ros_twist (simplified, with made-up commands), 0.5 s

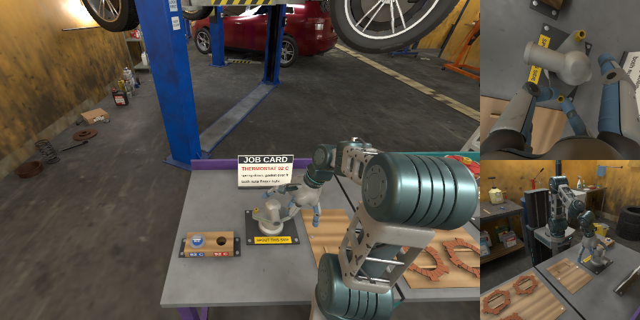R 506 -36 963, 14 25 -96, 89 -46 1, 8, tips 0 -13 155, 98 0 156, 0 14 155, -98 0 156. Base. Camera 26 159 1558, 79 -3 -61, -4 -100 0

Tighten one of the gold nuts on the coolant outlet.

twist: {linear: {x: -0.001, y: 0.001, z: 0.001}, angular: {x: 0.09, y: -0.09, z: -0.79}}
gripper: {position: 0.014}
thumb: {thumb_x: 0.000, thumb_y: -0.023, thumb_z: 0.009}
index: {index_x: 0.002, index_y: 0.000, index_z: -0.001}
middle: {middle_x: 0.000, middle_y: 0.035, middle_z: 0.017}
ring: {ring_x: -0.002, ring_y: 0.000, ring_z: -0.001}
cmd_vel: {linear: {x: 0.000, y: 0.000}, angular: {z: 0.000}}
